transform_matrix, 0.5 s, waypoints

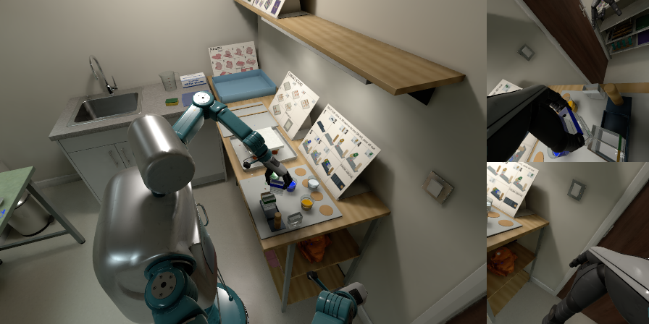R 495 -292 1027, 0 28 -96, 100 2 0, 71, tips 15 -12 123, 16 105 124, 6 43 74. L 467 173 1050, -1 1 -100, -80 59 1, 50, tips 15 -15 124, 21 -79 125, 4 -80 125. Base. Camera 183 -503 1832, 16 73 -66, 96 -26 -6
right matrix: -0.024 1.000 -0.005 0.495 0.961 0.024 0.276 -0.292 0.276 0.002 -0.961 1.027; gripper: 0.071; thumb: 0.015 -0.012 0.123; index: 0.016 0.105 0.124; middle: 0.006 0.043 0.074
left matrix: -0.594 -0.805 -0.005 0.467 -0.805 0.594 0.005 0.173 -0.001 0.007 -1.000 1.050; gripper: 0.050; thumb: 0.015 -0.015 0.124; index: 0.021 -0.079 0.125; middle: 0.004 -0.080 0.125
base: 0.000 0.000 0.000

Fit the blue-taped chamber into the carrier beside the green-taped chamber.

right matrix: -0.024 1.000 -0.005 0.495 0.961 0.024 0.276 -0.293 0.276 0.002 -0.961 1.027
left matrix: -0.094 -0.996 -0.002 0.437 -0.996 0.094 0.000 0.139 0.000 0.002 -1.000 1.049; gripper: 0.035; thumb: 0.018 -0.048 0.116; index: 0.020 -0.057 0.121; middle: 0.004 -0.066 0.122
